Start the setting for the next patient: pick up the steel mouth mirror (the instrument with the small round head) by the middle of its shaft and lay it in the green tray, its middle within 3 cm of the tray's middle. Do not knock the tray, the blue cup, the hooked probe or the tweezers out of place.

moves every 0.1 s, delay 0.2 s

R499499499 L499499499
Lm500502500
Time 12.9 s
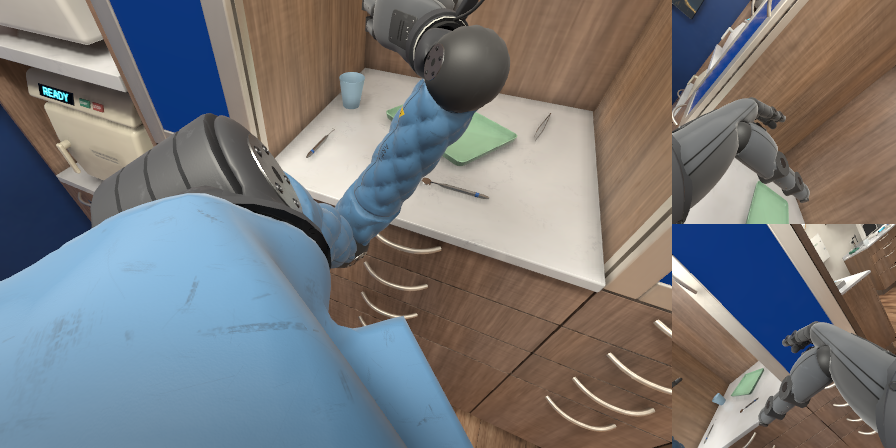C547 R613555263450521584585495552096t517487622i529606624m506607625r482607621e577595162 L529531384548508588588504452096t517513622i529394624m506393625r482393621e500601338

Lm500519499r501511502
Lm500544486r504542495
Li500501500m500556464r505563468
L499498499m500543457r504553450
Lm500520468r501526455
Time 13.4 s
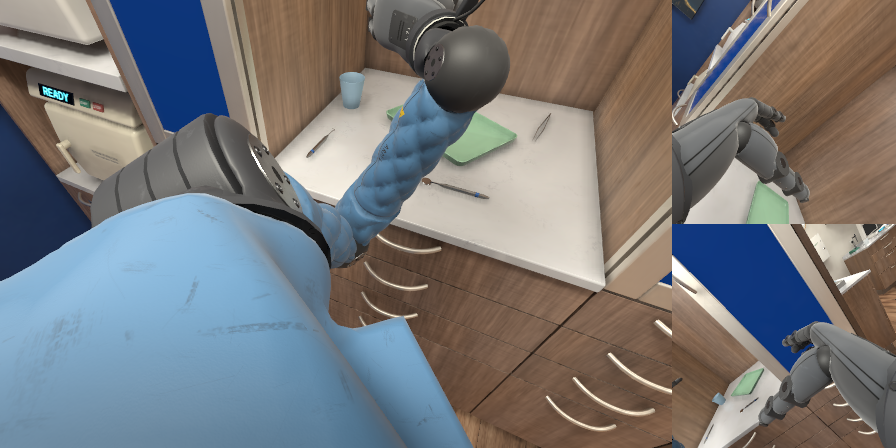C547 R613555263450521584585495552096t517487622i529606624m506607625r482607621e577595162 L529532384547508588588504452087t517513622i529394624m506425618r484420621e500601338

hold
Lm500502493r500501493
Li500501501m500500495r500499495
L502503498502499502500t500494502i499511502r500499496e499506493
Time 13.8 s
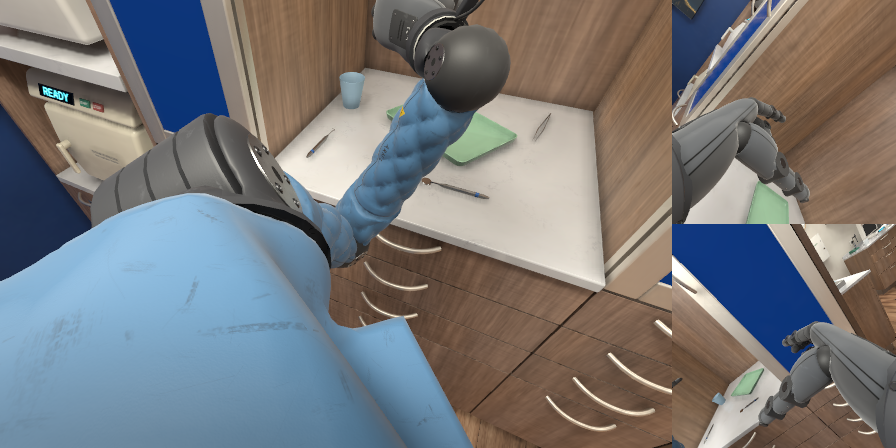C547 R613555263450521584585495552096t517487622i529606624m506607625r482607621e577595162 L529531384548508588588504452071t517513622i529395624m506456579r487460571e500601338

L508510497505497505500t500489502i498517500e496513483
L515517497507494509500t500488502i499514499e495519475
L519522497508492512500t500489500i499510493e494519473
L521525497508492513500t500490494i499510486
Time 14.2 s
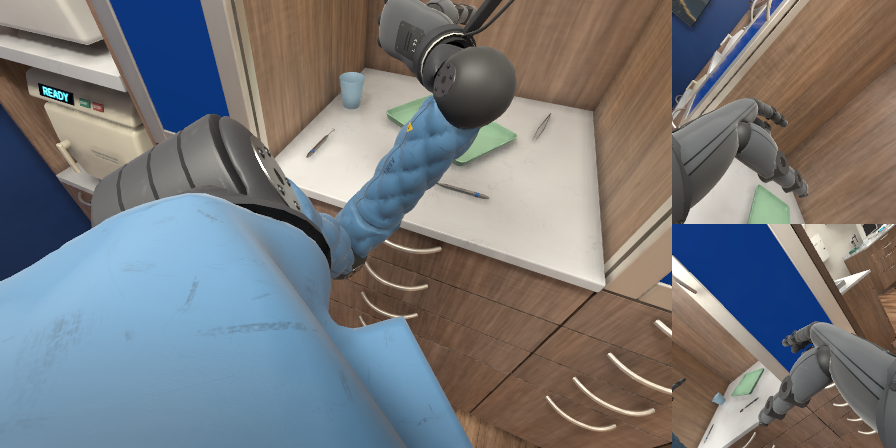C547 R613555263450521584585495552096t517487622i529606624m506607625r482607621e577595162 L532535384544506590589511456056t517505624i528409625m506456575r487459567e499604334

L521525497506492514500t500491491i499511486
L520525498505491515500t500489485i499510491
L519526499503491515500t500489488i499510497
L519526500501491515500t500489492i499506499
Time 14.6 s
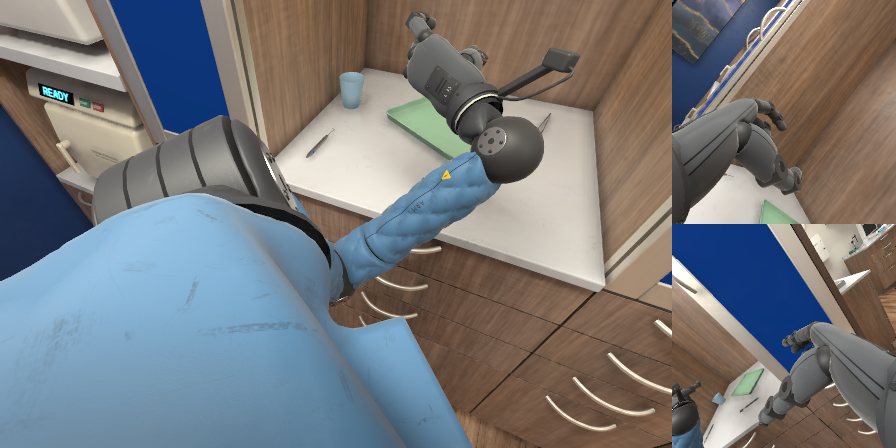C547 R613555263450521584585495552096t517487622i529606624m506607625r482607621e577595162 L541546383531504595589534470036t517492618i527423611m506456575r487460567e496610326

L518525500499491515500t500490497i499505500
L517524500497492515500t500497499i500503499
L515523500495492515500t500498499i499507498m500500498r500500498
L514522501493493515500t500501500i500501500m500501500r500501500e512498497
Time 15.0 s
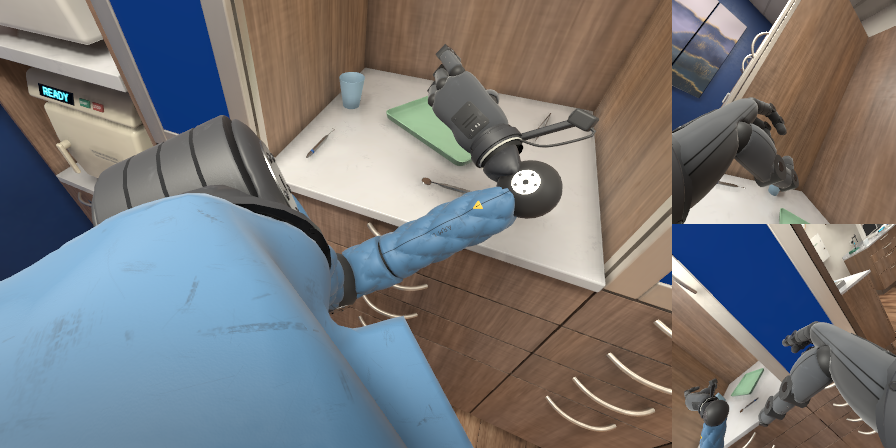C547 R613555263450521584585495552096t517487622i529606624m506607625r482607621e577595162 L549558383515509598582555482019t517479608i526431609m506456575r487460567e496611323

L513521501491494514500t500497500e512497497
L511519502490494514500t500498500i500500501m500500501r500500501
L510518502490495514500t501493498i500507497m500500498r500499498
L509518501489496513500t500498500i500499500m500499500r500499500
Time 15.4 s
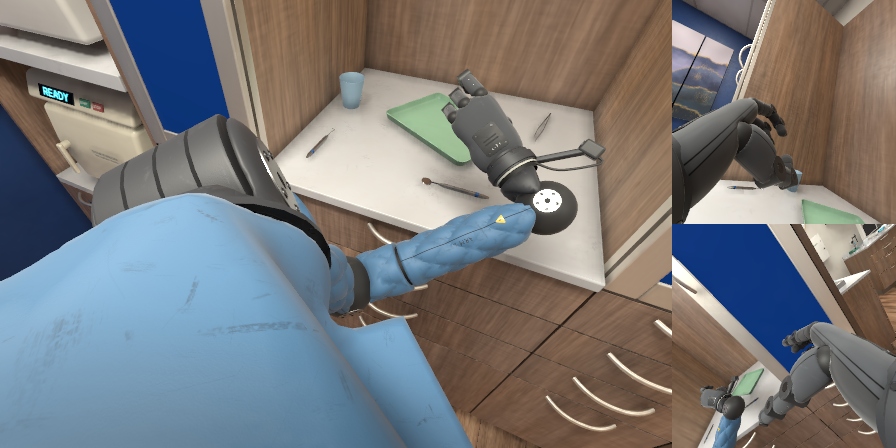C547 R613555263450521584585495552096t517487622i529606624m506607625r482607621e577595162 L555569384501522598569570484016t517478608i526433609m506457575r487460567e501611322

L508517501488496512500
L506516501487497512500i500495502m500500501
L506514501487498512500
L505514502487498512500
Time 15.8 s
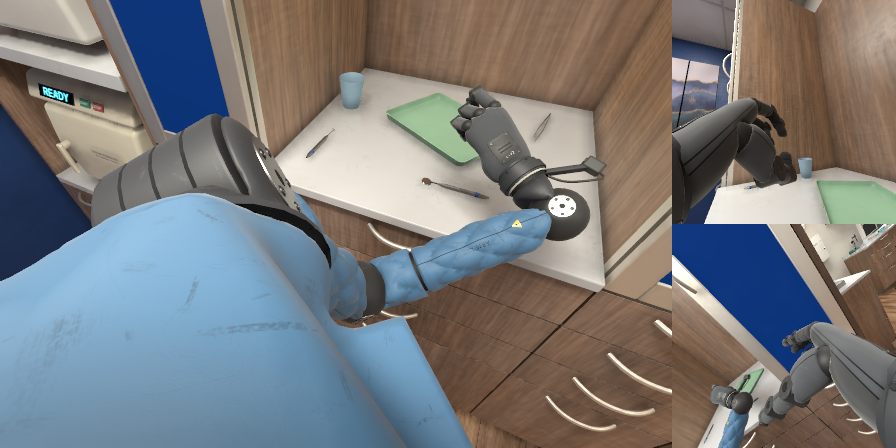C547 R613555263450521584585495552096t517487622i529606624m506607625r482607621e577595162 L558577384490535593557579476013t518474607i526434608m506456574r487459566e506610319

L504514502486498512500e508496503
L504513501486499512500e507496504
L503512501486500511500e507497500
L502512501486501511500
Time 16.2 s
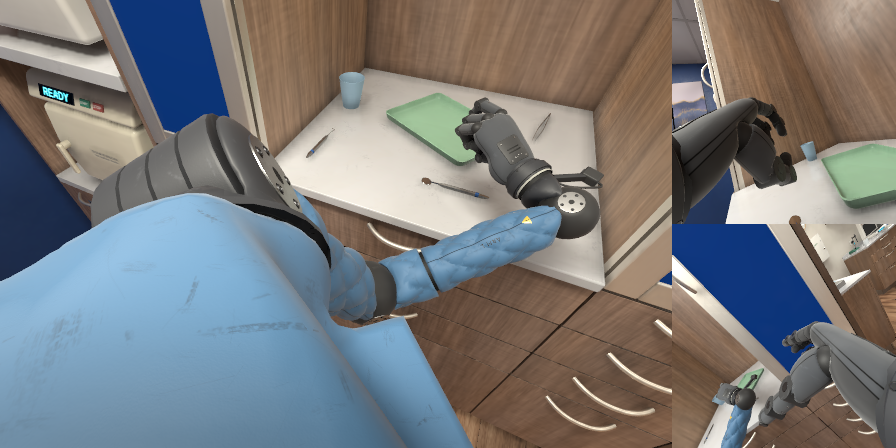C547 R613555263450521584585495552096t517487622i529606624m506607625r482607621e577595162 L561585385478550584542582461014t517475608i526432609m506456575r487459567e509609318

L502511501486502511500
L502511501486502511500
L502511500486502511500
L501511500486502511500
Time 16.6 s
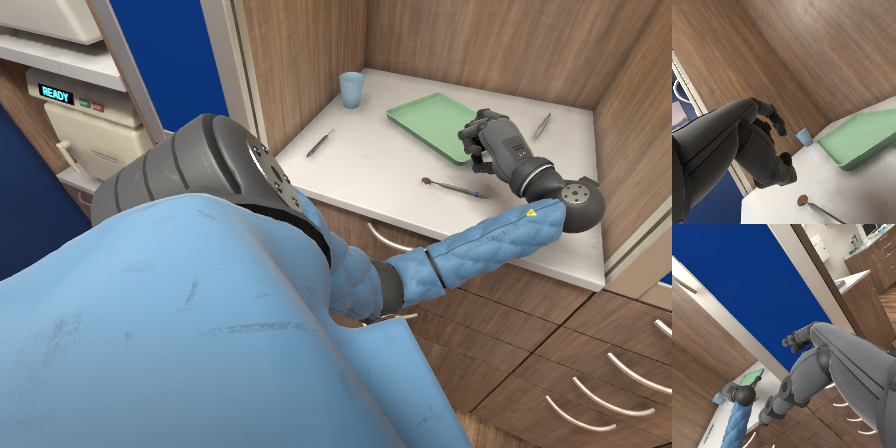C547 R613555263450521584585495552096t517487622i529606624m506607625r482607621e577595162 L562592385468564570525577441014t517475608i526432609m506456575r487459567e512608317

L500511500486503511500
L500511500486504511500
L501510500486504510500
L500510500487504510500
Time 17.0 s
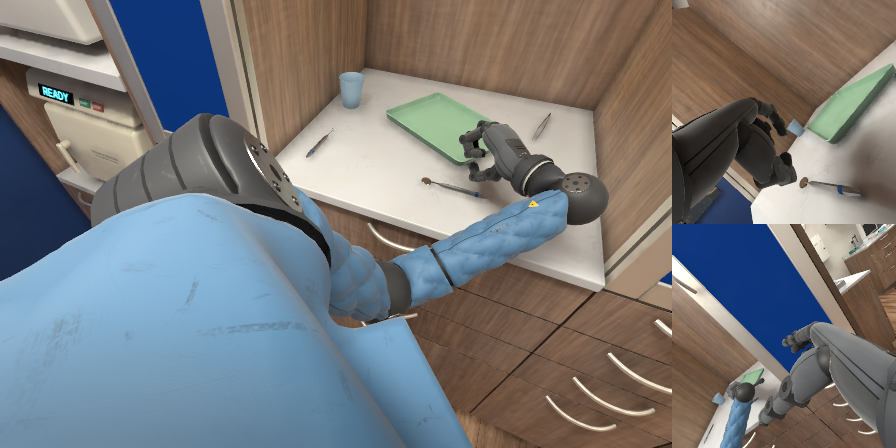C547 R613555263450521584585495552096t517487622i529606624m506607625r482607621e577595162 L562598385458571557510566425014t517475608i526432609m506456575r487459567e514607317

L499511499487505511500
L500511499487506511500
L500510499487506510500
L499510499487506510500
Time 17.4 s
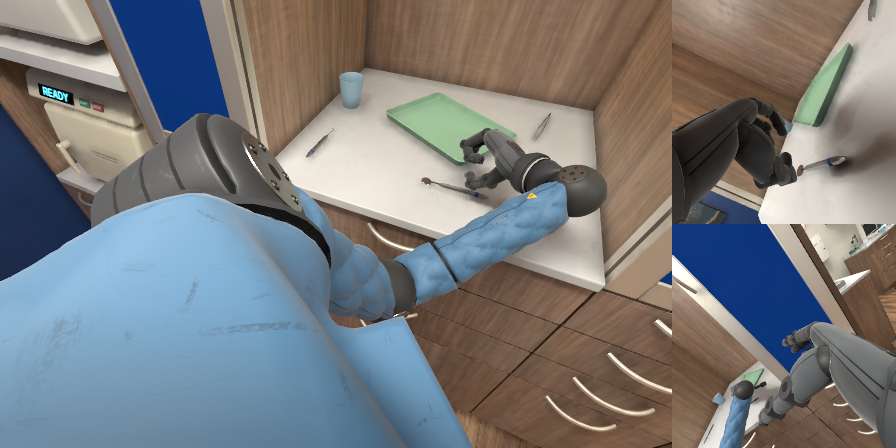C547 R613555263450521584585495552096t517487622i529606624m506607625r482607621e577595162 L562603385449574545494549413014t517475608i526432609m506456575r487459567e515606317

L499510499487507511500
L499508498488507510500
L499507498490505508500
L499505499493504506500
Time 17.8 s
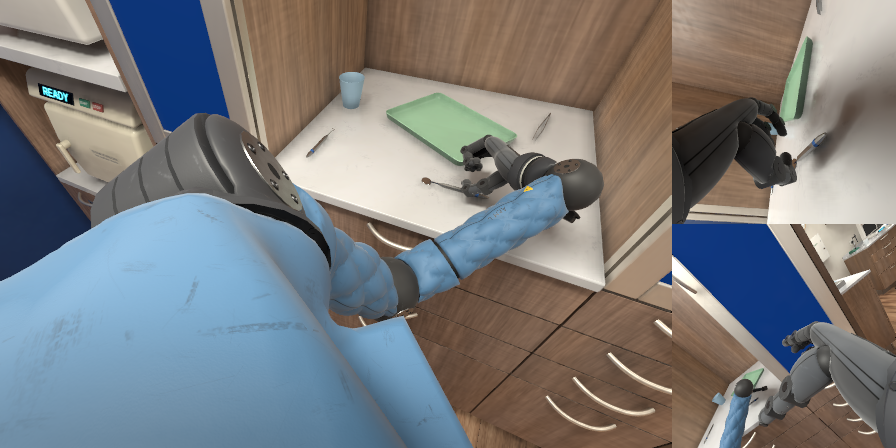C547 R613555263450521584585495552096t517487622i529606624m506607625r482607621e577595162 L562608384441572536478528407014t517475608i526432609m506456575r487459567e516606317

L499503499495504504500
L498501499497502502500
hold
hold
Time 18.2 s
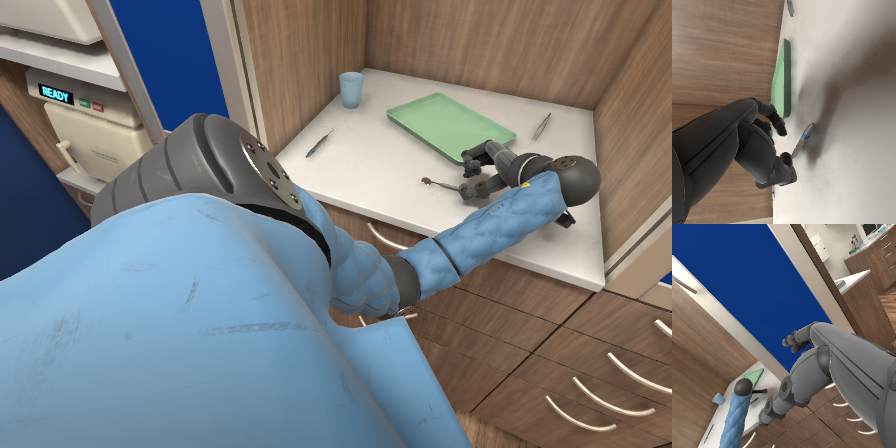C547 R613555263450521584585495552096t517487622i529606624m506607625r482607621e577595162 L562611384437571532470517406014t517475608i526432609m506456575r487459567e517605317

hold
hold
hold
L499497499
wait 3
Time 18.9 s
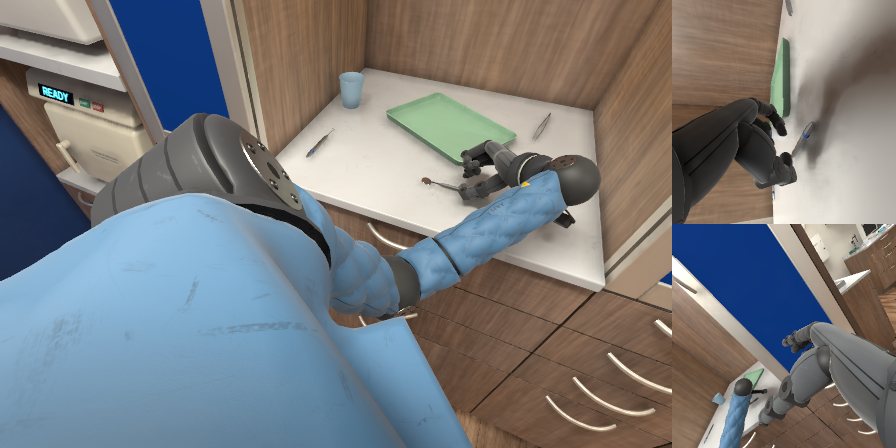C547 R613555263450521584585495552096t517487622i529606624m506607625r482607621e577595162 L562611383437571532470516406014t517475608i526432609m506456575r487459567e517605317

L499500499
L499502500
L499503500
L499503500
L500503499
L500504499
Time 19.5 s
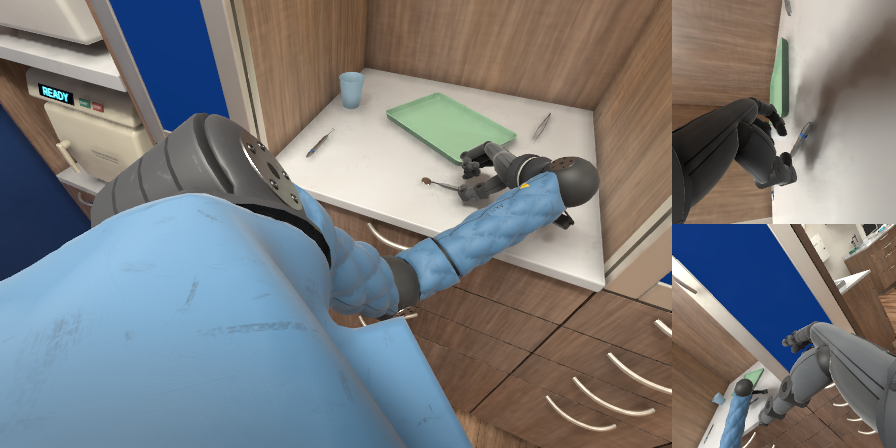C547 R613555263450521584585495552096t517487622i529606624m506607625r482607621e577595162 L562612384437571532470516406014t517475608i526432609m506456575r487459567e516605317

L499504500
L499503500
L499503500
L499504499
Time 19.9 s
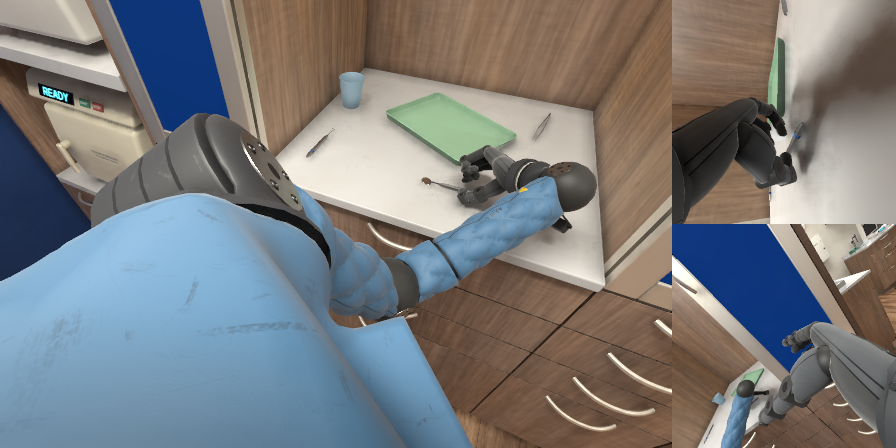C547 R613555263450521584585495552096t517487622i529606624m506607625r482607621e577595162 L562614384437571532470516406014t517475608i526432609m506456575r487459567e516606317

L499504499
L499503499
L499504500
L499499500
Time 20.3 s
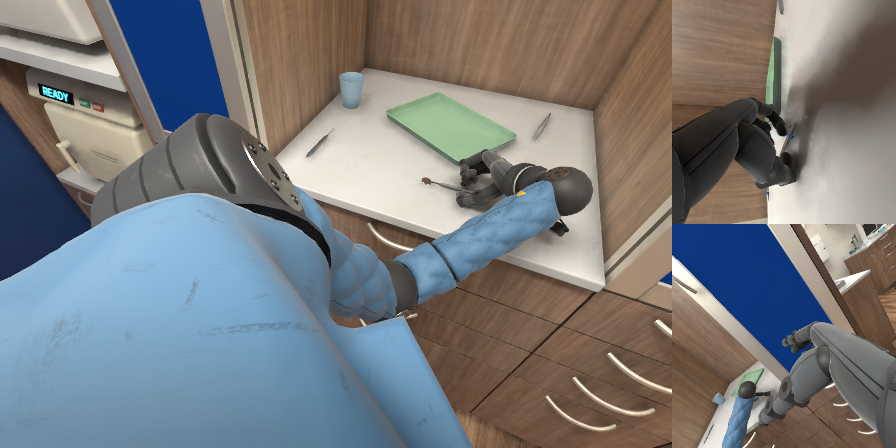C547 R613555263450521584585495552096t517487622i529606624m506607625r482607621e577595162 L562616384437571532470516406014t517475607i526432609m506456575r487459567e516606316

hold
hold
hold
hold
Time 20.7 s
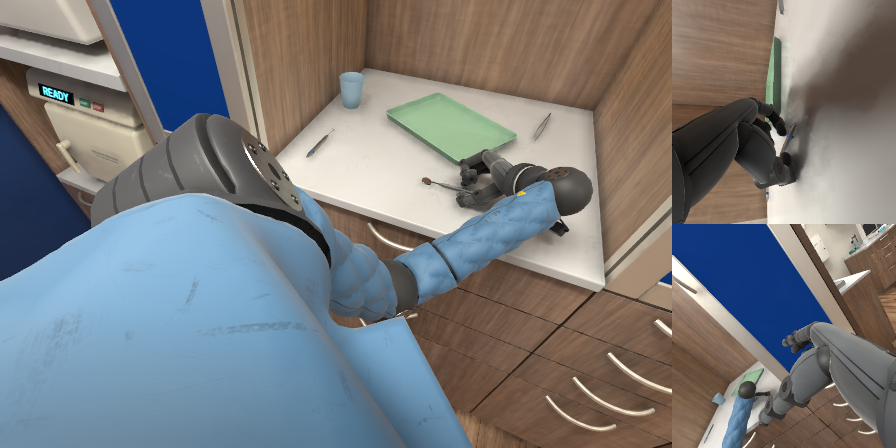C547 R613555263450521584585495552096t517487622i529606624m506607625r482607621e577595162 L562616384437571532471516406014t517475607i526433609m506456575r487459567e516606317

hold
Lt501497500i500503500
Lt500495500i499505500
hold
L499499499i500505500
Li499505500
Lt500499500i499505500
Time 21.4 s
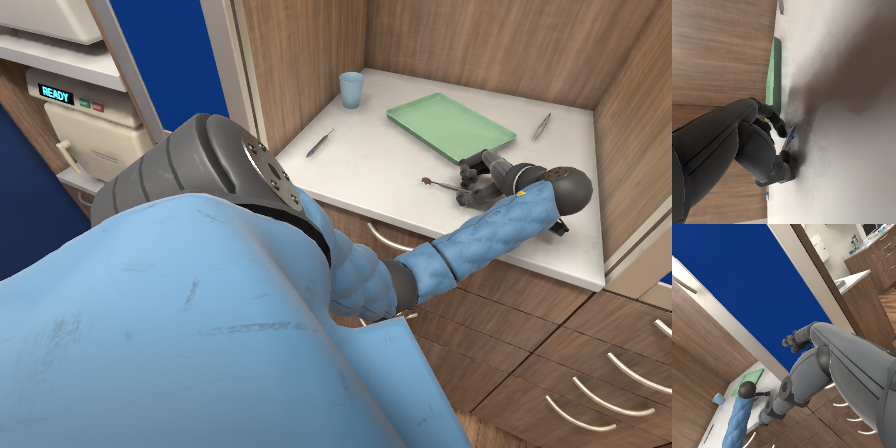C547 R613555263450521584585495552096t517487622i529606624m506607625r482607621e577595162 L562616384437571532470516406008t517471607i526436609m506456575r487459567e516606317

Lt500498500i499505500
Lt500497500i499505500
Lt500497500i499505500
Lt500496500i499505500
